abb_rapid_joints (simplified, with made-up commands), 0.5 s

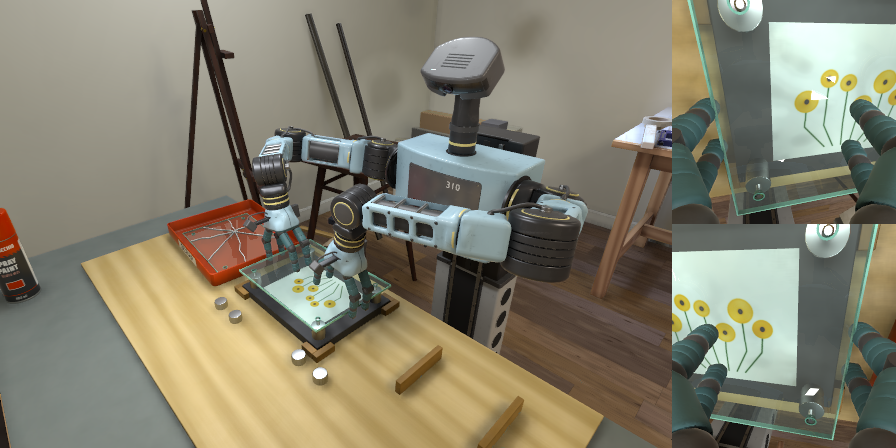R joints 99 66 -90 118 -76 87 -38, 417 -214 83, 0 19 -98, 0 -98 -19, 97, tips 18 -57 131, 19 57 131, -19 57 131, -19 -57 131. L joints 106 21 -97 102 -74 75 -11, 413 -27 83, 0 -19 -98, 1 -98 19, 97, tips 19 57 131, 19 -56 131, -19 -56 131, -19 57 131. Torso joints 725. Base. Camera 871 495 613, -58 -67 -47, -75 66 -2
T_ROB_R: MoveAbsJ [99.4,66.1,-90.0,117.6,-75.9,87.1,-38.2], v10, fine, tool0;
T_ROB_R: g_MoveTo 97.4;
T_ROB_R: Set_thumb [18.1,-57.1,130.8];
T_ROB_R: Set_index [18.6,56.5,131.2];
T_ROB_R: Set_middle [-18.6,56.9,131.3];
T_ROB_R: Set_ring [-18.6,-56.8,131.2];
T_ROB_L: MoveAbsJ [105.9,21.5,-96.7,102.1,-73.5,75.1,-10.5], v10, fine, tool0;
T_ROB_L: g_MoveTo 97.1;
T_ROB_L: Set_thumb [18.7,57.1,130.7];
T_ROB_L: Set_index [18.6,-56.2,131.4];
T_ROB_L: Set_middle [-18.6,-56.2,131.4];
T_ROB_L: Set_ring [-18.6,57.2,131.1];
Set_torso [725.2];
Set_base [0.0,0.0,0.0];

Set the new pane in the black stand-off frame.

T_ROB_R: MoveAbsJ [98.1,66.0,-90.6,118.2,-76.8,85.1,-38.1], v30, fine, tool0;
T_ROB_R: g_MoveTo 82.6;
T_ROB_R: Set_thumb [18.1,-57.1,130.9];
T_ROB_R: Set_index [18.6,40.0,133.2];
T_ROB_R: Set_middle [-18.6,35.8,134.1];
T_ROB_R: Set_ring [-18.6,-56.3,131.4];
T_ROB_L: MoveAbsJ [104.8,21.3,-97.4,102.5,-74.9,73.2,-10.0], v20, fine, tool0;
T_ROB_L: g_MoveTo 82.5;
T_ROB_L: Set_index [18.6,-38.7,133.4];
T_ROB_L: Set_middle [-18.6,-38.7,133.4];
T_ROB_L: Set_ring [-18.6,57.5,131.0];
